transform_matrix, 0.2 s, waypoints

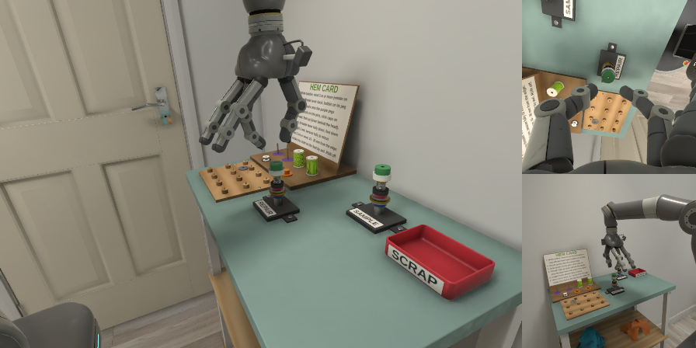R 546 125 163, 0 0 -100, -100 -8 0, 35, tips 0 -31 176, 30 124 157, 0 28 178, -30 124 157. Base. Camera 293 -341 300, 40 84 -38, 89 -46 -8
matrix: 0.079 -0.997 -0.001 0.546 -0.997 -0.079 0.001 0.125 -0.001 0.001 -1.000 0.163; gripper: 0.035; thumb: 0.000 -0.031 0.176; index: 0.030 0.124 0.157; middle: 0.000 0.028 0.178; ring: -0.030 0.124 0.157
base: 0.000 0.000 0.000

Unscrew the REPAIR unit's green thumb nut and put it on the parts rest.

matrix: 0.079 -0.997 -0.002 0.546 -0.997 -0.079 0.001 0.124 -0.001 0.002 -1.000 0.146
base: 0.000 0.000 -0.001
